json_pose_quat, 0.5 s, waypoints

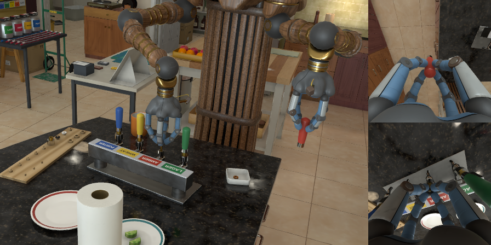R 795 28 166, 0 -1 -100, 96 29 0, 14, tips 0 -16 178, 17 0 178, 0 18 178, -17 0 178. L 795 528 360, 0 0 -100, 74 -67 0, 23, tips 0 22 178, 21 1 179, 0 -20 178, -21 0 179. Base. Camera 2074 653 860, -85 -36 -40, -42 90 8
{"right": {"position": [0.795, 0.028, 0.166], "rotation": [0.003, 0.597, 0.802, -0.002], "gripper": 0.014, "thumb": [0.000, -0.016, 0.178], "index": [0.017, 0.000, 0.178], "middle": [0.000, 0.018, 0.178], "ring": [-0.017, 0.000, 0.178]}, "left": {"position": [0.795, 0.528, 0.360], "rotation": [0.001, 0.915, 0.403, 0.000], "gripper": 0.023, "thumb": [0.000, 0.022, 0.178], "index": [0.021, 0.001, 0.179], "middle": [0.000, -0.020, 0.178], "ring": [-0.021, 0.000, 0.179]}, "base": [0.000, 0.000, 0.000]}

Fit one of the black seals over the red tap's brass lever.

{"right": {"position": [0.795, 0.028, 0.161], "rotation": [0.003, 0.597, 0.802, -0.001], "gripper": 0.000, "thumb": [0.000, -0.006, 0.173], "index": [0.004, -0.001, 0.172], "middle": [0.000, 0.004, 0.170], "ring": [-0.003, 0.000, 0.170]}, "left": {"gripper": 0.007, "thumb": [-0.001, 0.013, 0.173], "index": [0.012, 0.000, 0.175], "middle": [0.001, -0.005, 0.170], "ring": [-0.012, 0.000, 0.174]}}
